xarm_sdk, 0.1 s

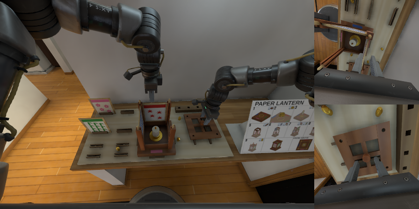R 521 -280 93, 0 0 -100, 100 7 0, 44. L 514 18 283, 0 0 -100, 100 5 0, 22. Base. Head 0 48. Camera 128 -9 658, 67 1 -74, 0 -100 -1
right.set_servo_cartesian([520.9, -279.9, 93.3, 180.0, -0.2, 94.2])
right.set_gripper_position(343)
left.set_servo_cartesian([514.0, 18.2, 283.0, 179.7, 0.0, 93.1])
left.set_gripper_position(172)
base.move(0.0, 0.0, 0.0)
head.move(0.0, 47.9)

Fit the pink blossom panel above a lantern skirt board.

right.set_servo_cartesian([521.1, -279.5, 93.2, 180.0, -0.2, 94.2])
left.set_servo_cartesian([531.6, 69.8, 293.1, 179.9, -0.1, 93.2])
left.set_gripper_position(213)
base.move(0.1, 0.0, 0.0)
